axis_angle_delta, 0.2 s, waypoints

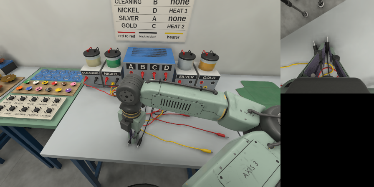R 518 53 818, -3 1 -100, 46 89 0, 11. Base. Camera 240 5 1301, 75 5 -66, 6 -100 0

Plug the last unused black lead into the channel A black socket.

position: 0.4 -0.2 1.4; gripper: 0.0
base: 0.0 0.0 0.0
